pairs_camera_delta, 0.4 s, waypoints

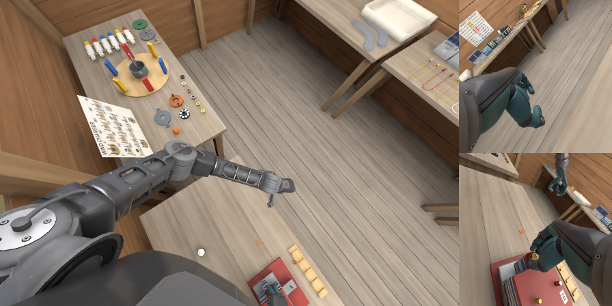R 168 596 687, -2 33 94, 23 -92 32, 21, tips 14 28 125, 24 63 125, 7 65 126, -10 40 66. L 259 187 823, 0 34 94, -100 8 -3, 18, tips 17 -24 107, 17 -70 108, 6 -43 74, -10 -40 66. Base. Camera 995, 0 -33 -94

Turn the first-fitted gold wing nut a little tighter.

R: position x=+2 y=-1 z=+1 rotation rx=-0.4 ry=+10.3 rz=+28.3 grip=-15 thumb thumb_x=+6 thumb_y=+9 thumb_z=-2 index index_x=+0 index_y=+0 index_z=+0 middle middle_x=-2 middle_y=-7 middle_z=-3 ring ring_x=+1 ring_y=+0 ring_z=-1 | L: position x=+1 y=+0 z=+0 rotation rx=+0.0 ry=+0.0 rz=+0.0 grip=-1 thumb thumb_x=+1 thumb_y=+0 thumb_z=+1 index index_x=+0 index_y=+0 index_z=+0 middle middle_x=+0 middle_y=+0 middle_z=-1 ring ring_x=+0 ring_y=+0 ring_z=+0 | base forward=+0 left=+0 turn_left=+0.0
